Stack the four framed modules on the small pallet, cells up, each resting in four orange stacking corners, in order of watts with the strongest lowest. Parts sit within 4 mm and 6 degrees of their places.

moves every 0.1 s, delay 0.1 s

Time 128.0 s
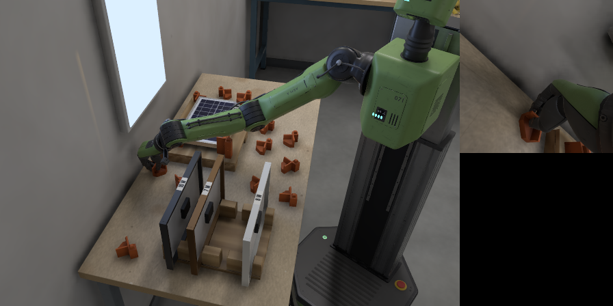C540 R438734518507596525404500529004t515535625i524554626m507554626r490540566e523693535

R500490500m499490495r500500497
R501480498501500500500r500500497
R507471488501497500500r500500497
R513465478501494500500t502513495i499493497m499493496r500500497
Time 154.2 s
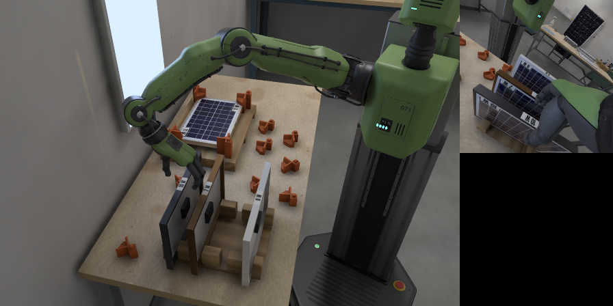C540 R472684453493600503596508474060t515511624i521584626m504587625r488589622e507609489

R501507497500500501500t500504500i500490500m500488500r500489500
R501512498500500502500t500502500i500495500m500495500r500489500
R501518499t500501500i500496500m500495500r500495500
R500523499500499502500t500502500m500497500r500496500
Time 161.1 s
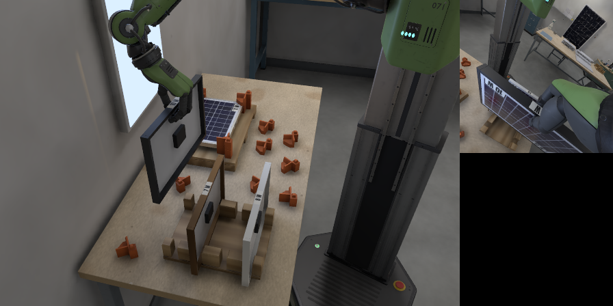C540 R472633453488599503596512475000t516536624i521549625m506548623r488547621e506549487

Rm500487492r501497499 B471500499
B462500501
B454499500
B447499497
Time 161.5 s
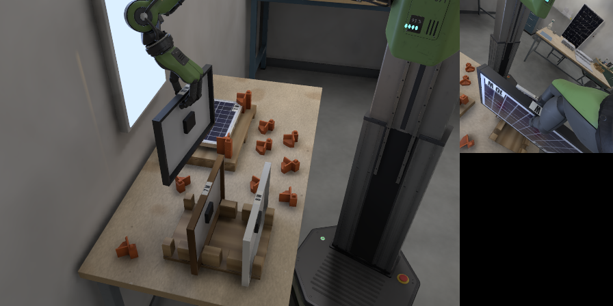C540 R478633470488599504595512472000t516536624i521549625m504548623r488547621e512549501

B442499494
B437499491
B434499489
B433499487
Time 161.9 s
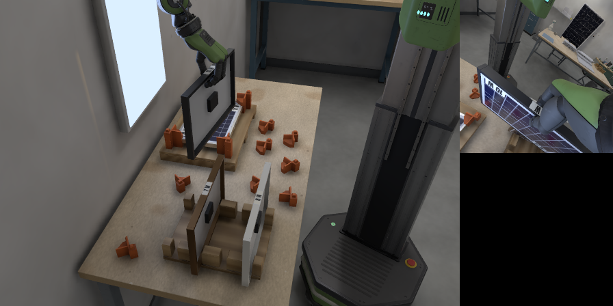C540 R493633495488599504594512469000t516536624i521549625m504548623r488547621e527549524

B433499486
B434499485
B437500485
B442500485
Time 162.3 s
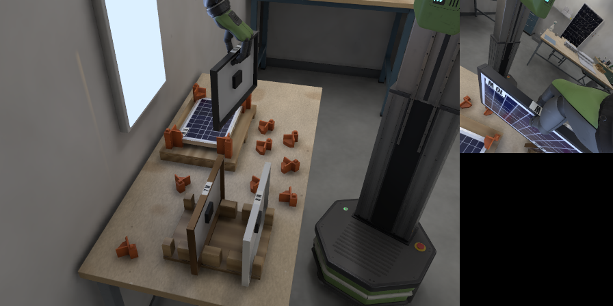C540 R511633525488599504593512465000t516536624i521549625m504548623r488547621e546549552

B448499487
B455499489
B463499489
B471499491
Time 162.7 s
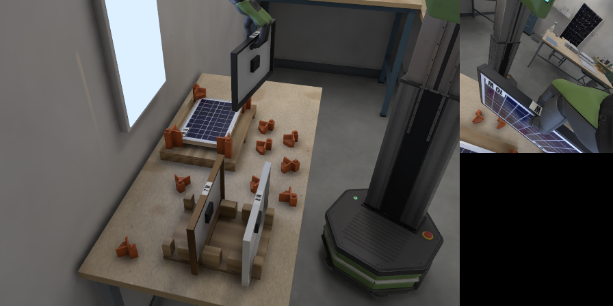C540 R524633547488599505592512462000t516536624i521549625m504548623r488547621e561549574

B481499493
B491499495
Rt501542476m501487491 B492499505
B482499521
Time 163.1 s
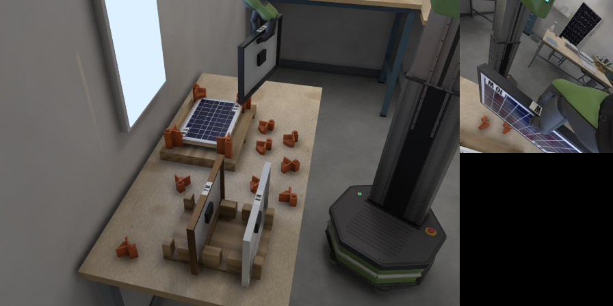C540 R529633555489599505591512461000t516536624i521549625m504548623r488547621e567549584

R502497497 B467498538
B455497549
B448497554
R506493503 B449497551
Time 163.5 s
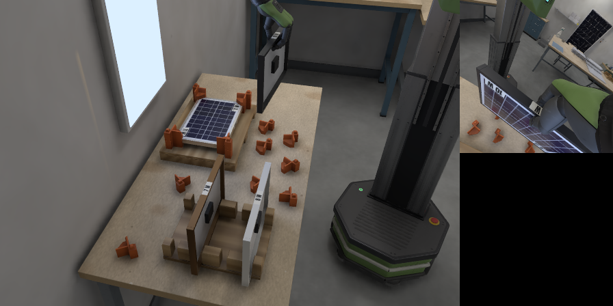C540 R542633545488599504596513473000t515535624i521549625m505548623r488547621e575549580

B456498545
R496500498 B468499533
B484499516
R497500498
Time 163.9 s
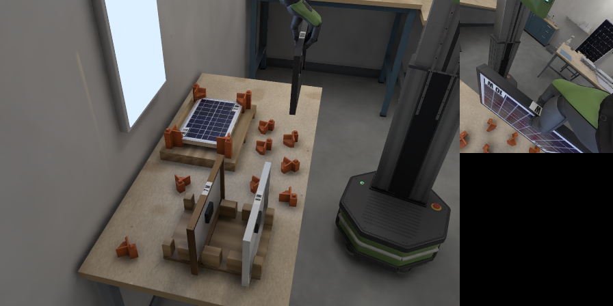C540 R559633542487599502598513485000t515535624i521549625m505548623r488547621e588548579

hold
hold
hold
hold
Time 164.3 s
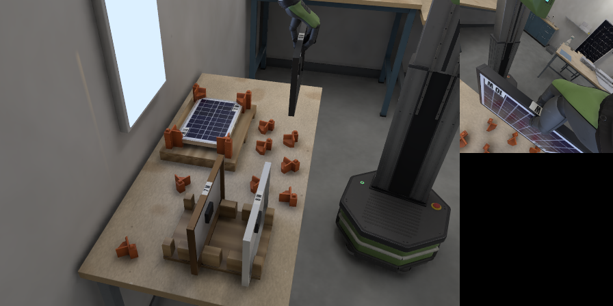C540 R557633542488599502598512485000t515535624i521549625m505548623r488547621e588549580

hold
hold
hold
Ri497477487m501486490
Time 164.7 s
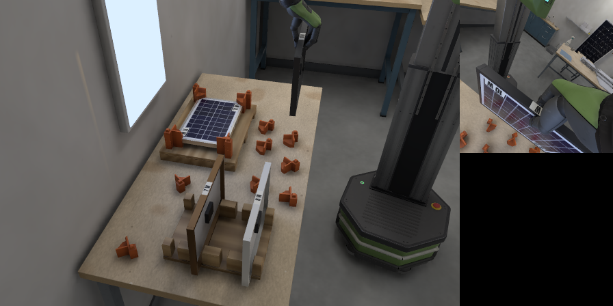C540 R558633542488599502598512485000t515535624i521549625m505548623r488547621e588549580

R502497501500500500500 B500500500
R505502503500502500500
R509509506499506499500
R515518509499511499500
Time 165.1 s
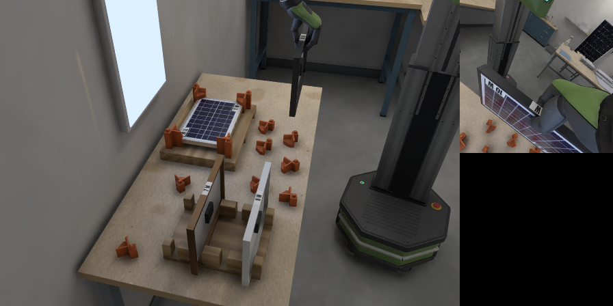C540 R559635542488599502598512483000t515535624i521549625m504548622r488547621e588549580

R521527511498515499500
R527534513498518499500
R533538515497521498500
R536538516497524498500
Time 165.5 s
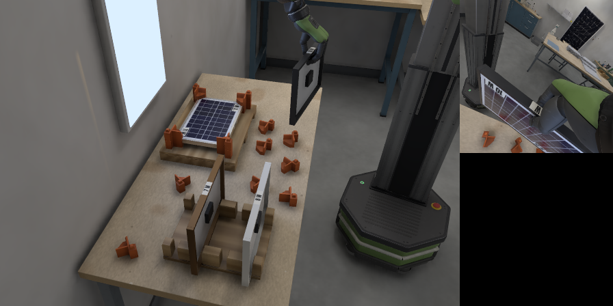C540 R567647547491600502592509463000t515535624i521549625m504548622r488547621e585549589

R538537517498524498500
R538535517498524499500
R539533518498524499500
R539529519498524499500
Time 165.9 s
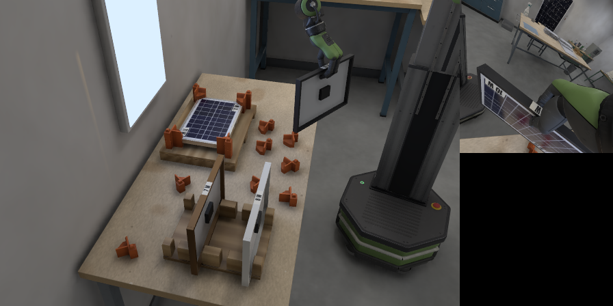C540 R585666555494600502570505429000t515535624i521549625m504548622r488547621e581555605

R539525521499524499500
R539521523499524499500
R539518526499524500500
R536514528500526500500
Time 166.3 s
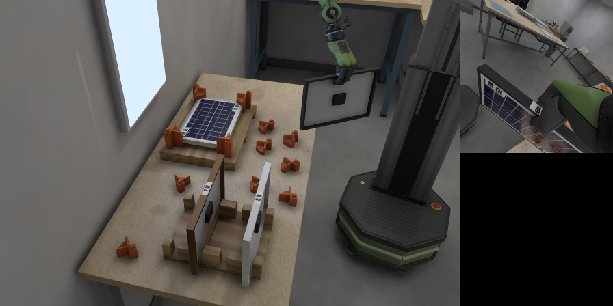C540 R602678565496600502539503408000t515535624i521549625m504548622r488547621e580567622

R533511529500527500500
R529508528500527501500
R526507526500527501500t502542476r500498499
R522506522500527500500
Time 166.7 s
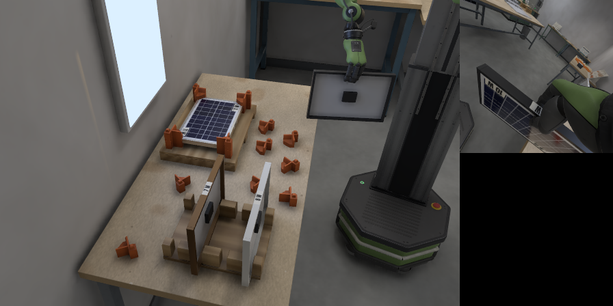C540 R615683578496600503499503400000t515535624i521549625m504547622r488547621e589585649

R518505516500526500500
R515505508499525500500
R512506499499524501500
R509507488499521501500
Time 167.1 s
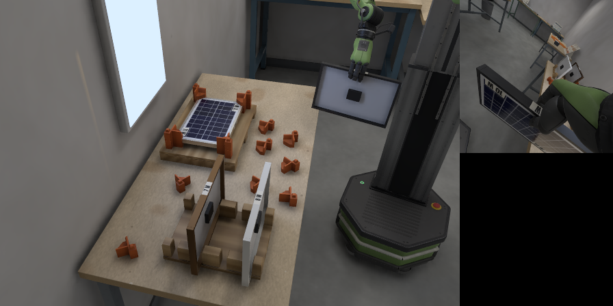C540 R622686584498600504460503408000t515535624i521549625m504547622r488547621e617608672

R505507477500517501500
R501507464501514500500
R498507451503511498500
R496505448504507496500
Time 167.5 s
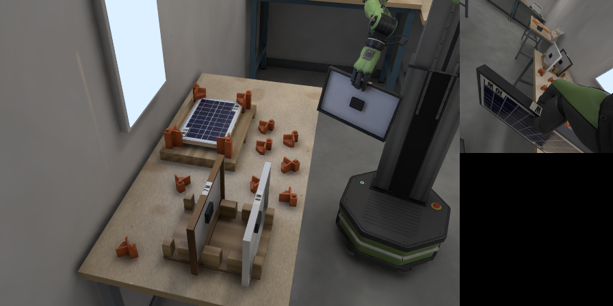C540 R624690573499600506439504421000t515535624i521549625m504547622r488547621e650637666

R495502453504503496500
R496499464504500496500
R497498475503499497500
R499497485502499498500
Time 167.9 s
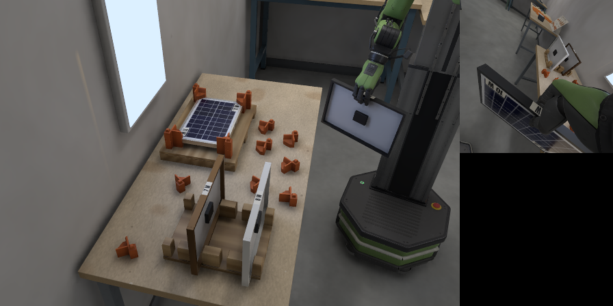C540 R622692554506599513436513424000t515535624i521549625m504548622r488547621e659656637

hold
R501497499
hold
hold
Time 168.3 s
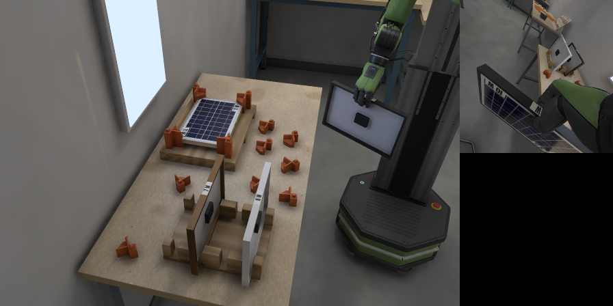C540 R622692552507599514437515424000t515535624i521549625m504548622r488547621e659658631

hold
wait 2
R500498501
hold
hold
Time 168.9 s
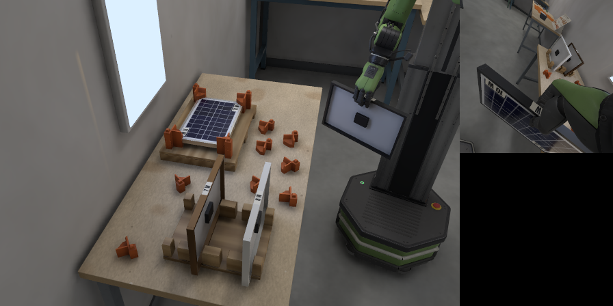C540 R622692552506599514437515424000t515535624i521549625m504548622r488547621e659658631

hold
R500497491502499499500
R500497480504498497500
R499497467507495495500
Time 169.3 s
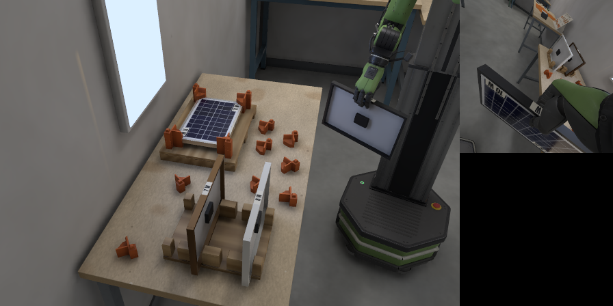C540 R622692551507599515438516424000t515535624i521549625m504548622r488547621e658658629

R499498457511491493500
R498497453514486491500
R497495455516482491500
R492492463516479492500
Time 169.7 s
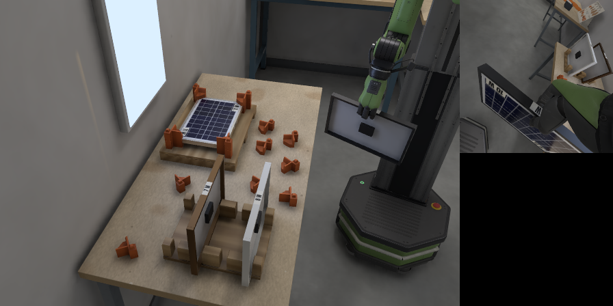C540 R621692532514592535454538420000t515535624i521549625m504548622r488547621e655660602

R485490472515477494500
R476489482515477496500
R466488489514477497500
R456486495513477499500m502485489
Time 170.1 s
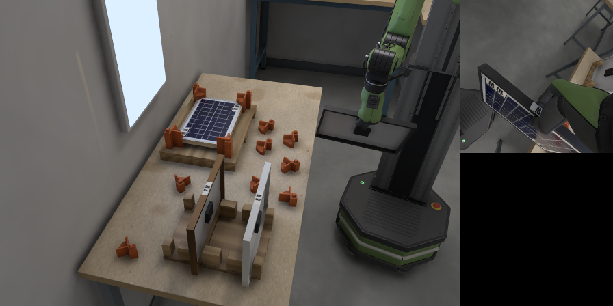C540 R612688522505580560486560421000t515536624i521549625m504548622r488547621e644653577

R448483501511478499500
R447480506510480499500
R447478509508481500500
R448476512506483500500
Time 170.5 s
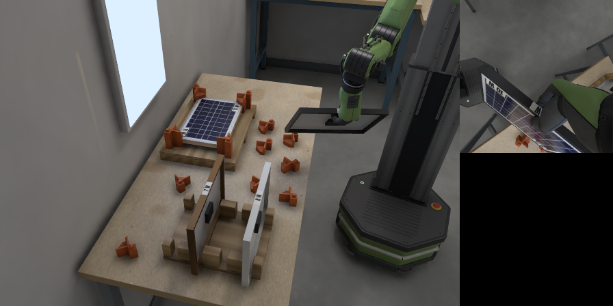C540 R590681523485570570512572431000t515536624i521550625m504548622r488547621e629641566

R449474514505484500500
R451472517505485500500
R453470519504485500500
R454468521504485501500
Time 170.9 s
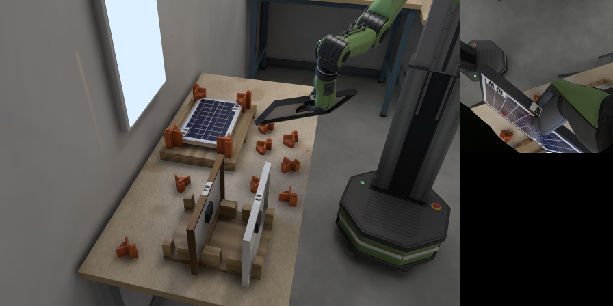C540 R567671528469565570528576442000t515536624i521550625m504548622r488547621e616631564

R456467523503486501500
R458465524503487501500
R459464524503487501500
R461464525502486502500
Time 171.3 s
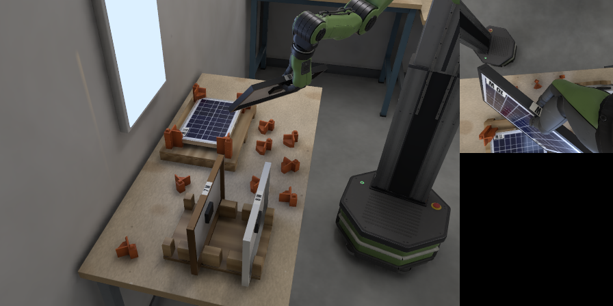C540 R546657536455562564539578452000t515536624i521550625m504548622r488547621e605620566

R463464526502486502500
R464463527502486502500
R465462528502486502500
R466461529502485502500
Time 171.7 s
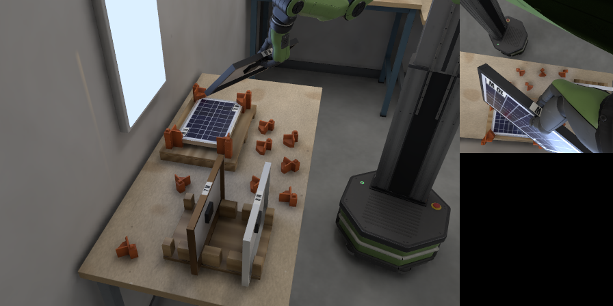C540 R528641545441561554548580462000t515536624i521550625m504548622r488547621e596610570

R467461529502485502500
R468462530502485503500
R469462530502485504500
R471461530502484504500
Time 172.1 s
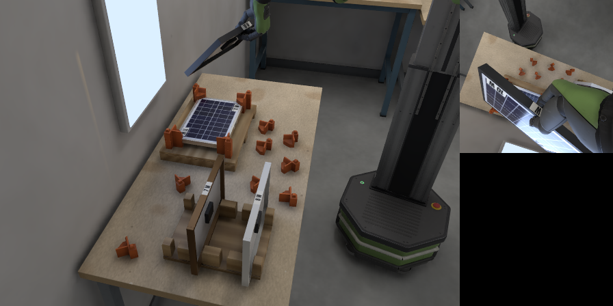C540 R513627555431559542553581474000t515536624i521550625m504548622r488547621e589599576

R472462529502483504500
R476466527502485504500
R481472523503487505500
R487483516503490504500
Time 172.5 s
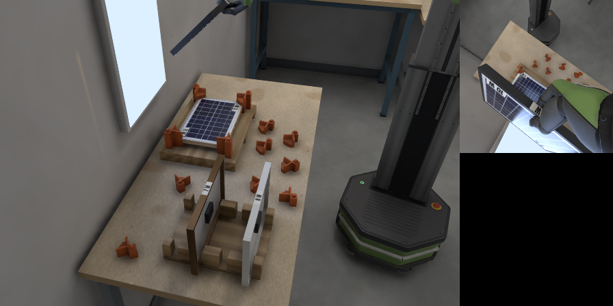C540 R498610569420555523554583490000t515536624i521550625m504548622r488547621e583589583

R491491510502493503500
R496496505502497502500
hold
R503497500501500502500
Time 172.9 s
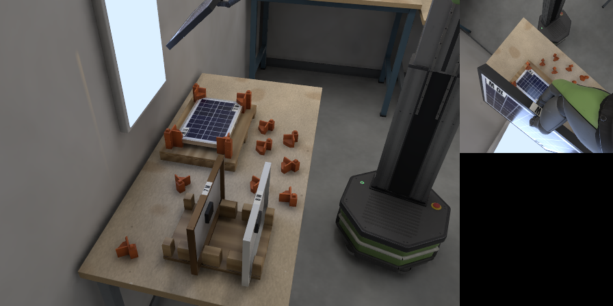C540 R494608573417553517553585497000t515536624i521550625m504549622r488547621e582586586

hold
hold
R502497499500500502500
hold
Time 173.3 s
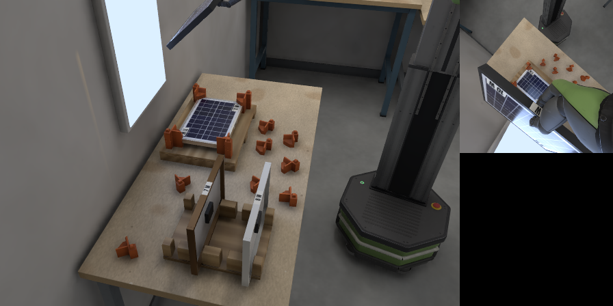C540 R494608573417552517553585497000t515536624i521550625m504548622r488547621e582587586

R502498499
R502500500e500504500
R502505500e500509500
R502509500500500502500e500514500
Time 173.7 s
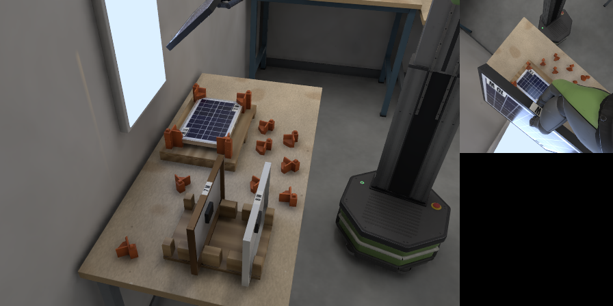C540 R494609572416552517552585497000t515536624i521550625m504548622r488547621e582588586

R502514500e500518500
R502518500e500520500
R502521500e500522500
R502521500e500522500
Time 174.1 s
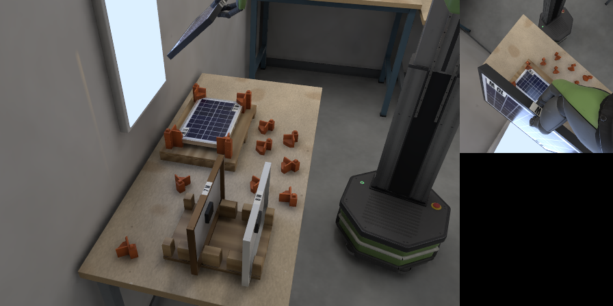C540 R494617572416552518552585497000t515536624i521550625m504548622r488547621e582595586

R503521500e500523500
R503519500e500522500
R503519500e500522500
R502519500e500522500
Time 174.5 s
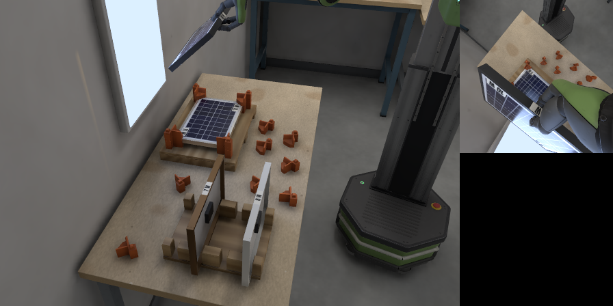C540 R494628572416552518552585497000t515536624i521550625m504548622r488547621e582605586

R502520500e500523500
R503520500e500522500
R503520501e500522500
R502519501e500522500
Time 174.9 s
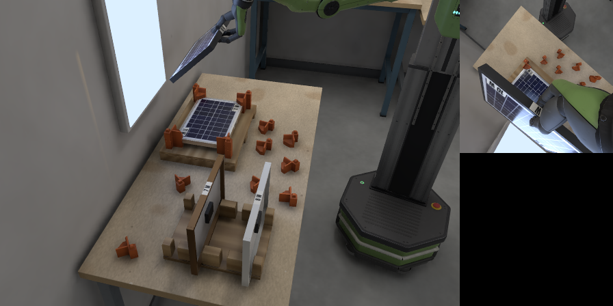C540 R494637572416552518552585497000t515536624i521550625m504549622r488547621e582615586

R502519500t502541477m502483489e500522500
R503519500e500522500
R503520500e500523500
R502519500e500522500
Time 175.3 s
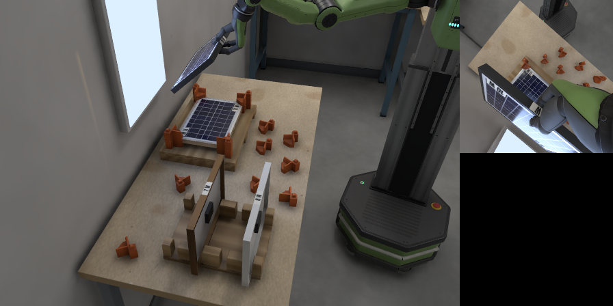C540 R494647572416552518552585497000t515536624i521550625m504548622r488547621e582625586

R502518500e500522500
R502519500e500522500
R502519500e500522500
R502519500e500522500
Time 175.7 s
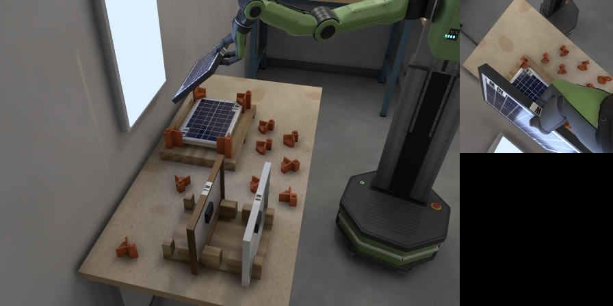C540 R494656572416552518552585497000t515536624i521550625m504548622r488547621e582635586

R503520500e500523500
R503520500e500523500
R502519500e500522500
R502519500e500522500
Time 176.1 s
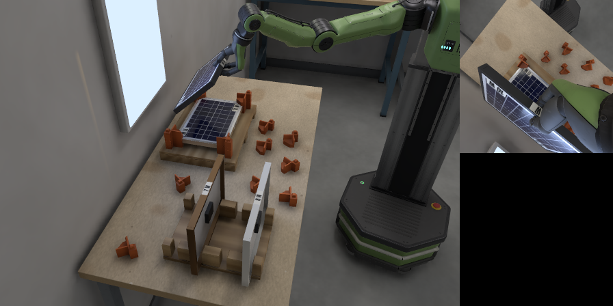C540 R494667572417552518552585497000t515536624i521550625m504548622r488547621e582645586

R502517500e500521500
R502513500e500520501
R502509500e500515501
R502505500e500510500
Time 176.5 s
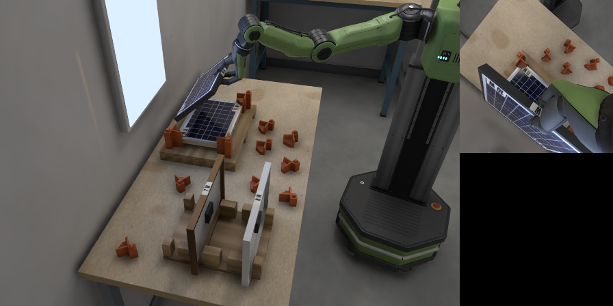C540 R494676572416552517552585497000t515536624i521550625m504548622r488547621e582654586

Re500505500
hold
hold
hold
R501508500501501501500
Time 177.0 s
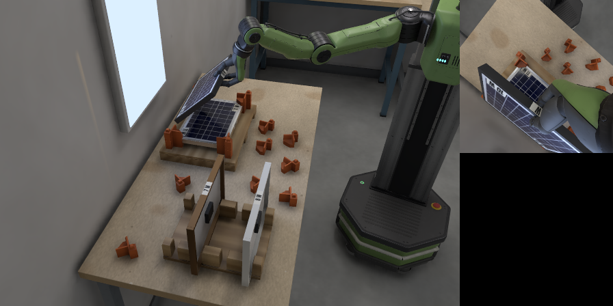C540 R494677572416552517552585497000t515536624i521550625m504548622r488547621e582657586

R501517500501502500500
R501518499
R500514498500501500500e501503498
R501511498
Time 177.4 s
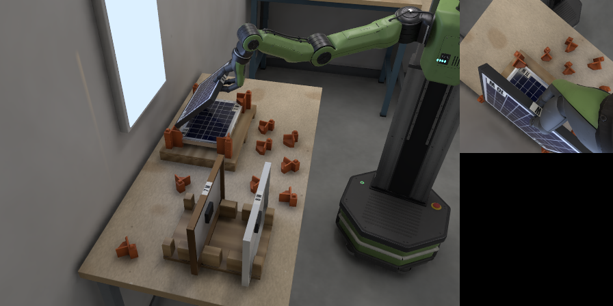C540 R494684572417553519553585497000t515536624i521550625m504548622r488547621e582659586

R501508498501501502500e501502499
R504509497503501504500
R506507495504501507500
R510511495506501509500
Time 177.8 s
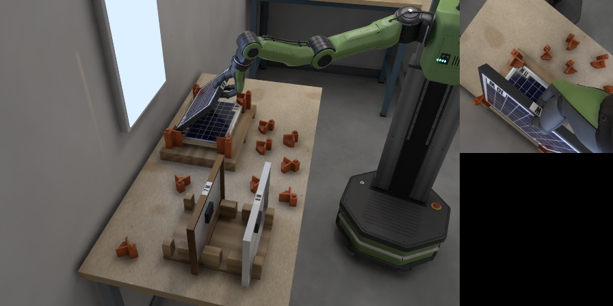C540 R494689572417552522552585497000t515536624i521550625m504548622r488547621e583661585

R512513497506500511500
R512515499506499512500t502540477m502483488r500499500
R512517501505499513500
R510519501502499515500
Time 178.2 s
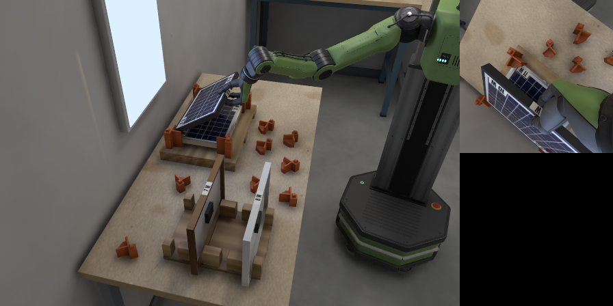C540 R498694570411537525539592505000t515536624i521550625m504548622r488546621e587676590

R509520501499500515500
R507518501497500513500
R504515500496500510500
R502511500497500507500
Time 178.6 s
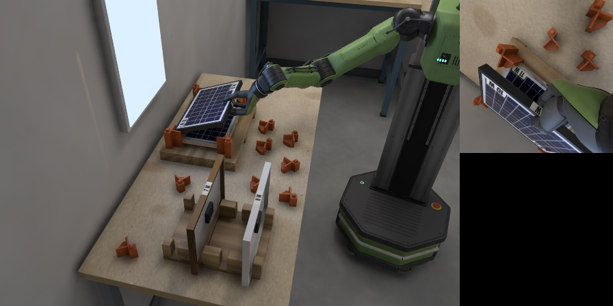C540 R501702570405518524519598504000t514536624i521550625m504548622r487547622e591689601

R501508500498500505500t503541477r501496499
R501504500
R500501499499501501500
R500500499
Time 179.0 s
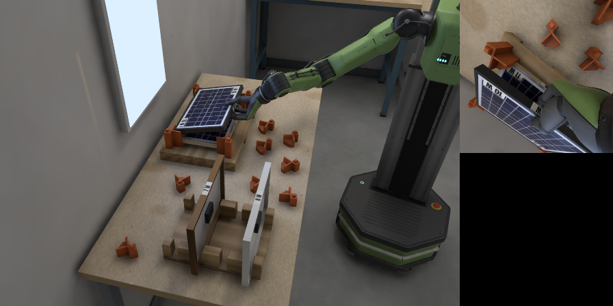C540 R502706570403511523512599500000t514536624i521549625m504548622r487548622e593693605

hold
hold
R500499499t504541477i497478488r501495497
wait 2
R499499499499502498500t501522492i498489495m501491495r501497499
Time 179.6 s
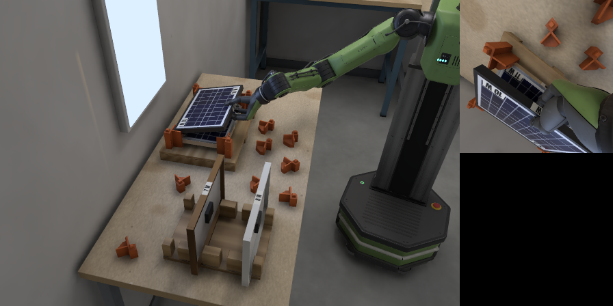C540 R502706570403511523511599500000t514535624i521549625m504548622r487548622e593693605

R498499499499503497500t499500500i499500500m500499500r500500501
R498499498498503497500t500499500i500501500m500502500r500502500
R498500498498503497500t500498500i501503500m500503500r500503500
R497499499498503498500t500497500i501503500m500504500r500505500
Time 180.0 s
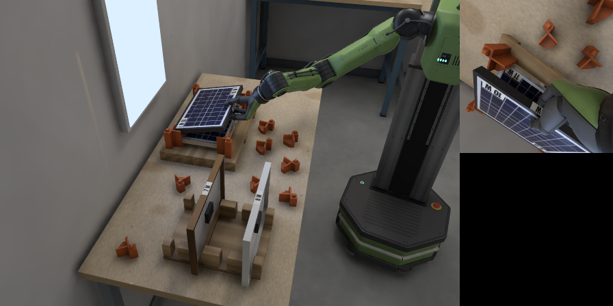C540 R502707570405515527515599498002t514533624i521551625m504550623r487550623e592692603

R498499499499502498500t501493500i501513501m500510501r500509500
Rt501486500i500520500m500517501r500520499
Rt501481500i500525498m500530501r501533497
Rt501476500i499534495m501535499r501535495
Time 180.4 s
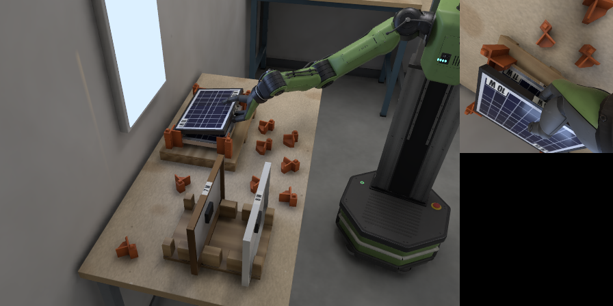C540 R501707570406518528517598496029t514523624i522569626m504566624r487567622e592690601

Rt500483500i498530494m501528498r501520498
Rt500491500i498521495m501509500r500507501
Ri499509498m500497502r500499502
R501499499500501499500t500497500i500500502m500497502r500498502
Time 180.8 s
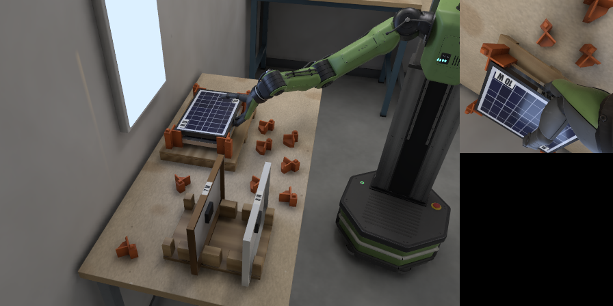C540 R501707570406517528517598496081t515503624i520605620m504595624r488595620e592690601

R501497498499503496500t500489500i501502503m499507501r500506501
R503495497498505493500t500485498i501501503m500514500r500513501
R507494496498505494500i501498503r500512500
R510496496499504496500r500508500
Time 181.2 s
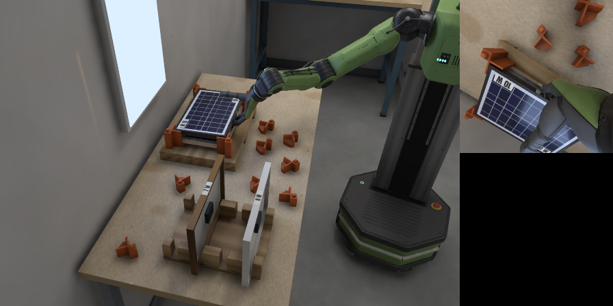C540 R502706570409524533523597494096t515491624i521609622m504603625r488606622e591688598

R510498496t501498500i500497502m500503500r500501500
R511498496i500496501r500498500
R515496496i500495501r500497500
R518493495500501500500i500495501
